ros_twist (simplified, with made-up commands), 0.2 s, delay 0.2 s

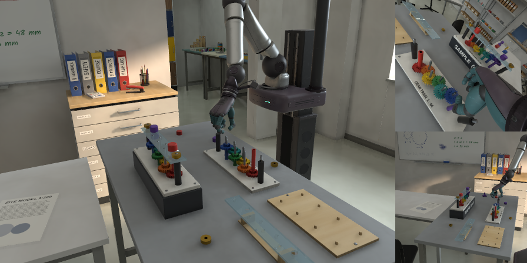R 454 228 122, -4 10 -99, 92 40 0, 18, tips 17 23 107, 17 70 108, 6 43 74, -10 40 66, -22 39 59. Base. Camera 1013 1205 532, -39 -86 -34, -91 42 -4

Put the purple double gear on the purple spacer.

twist: {linear: {x: 0.000, y: 0.000, z: 0.000}, angular: {x: 0.00, y: 0.00, z: 0.00}}
gripper: {position: 0.038}
thumb: {thumb_x: 0.000, thumb_y: -0.081, thumb_z: 0.067}
index: {index_x: 0.002, index_y: 0.095, index_z: 0.066}
middle: {middle_x: -0.005, middle_y: 0.060, middle_z: 0.147}
ring: {ring_x: -0.002, ring_y: 0.015, ring_z: 0.123}
little: {little_x: 0.004, little_y: -0.005, little_z: 0.084}
cmd_vel: {linear: {x: 0.000, y: 0.000}, angular: {z: 0.00}}
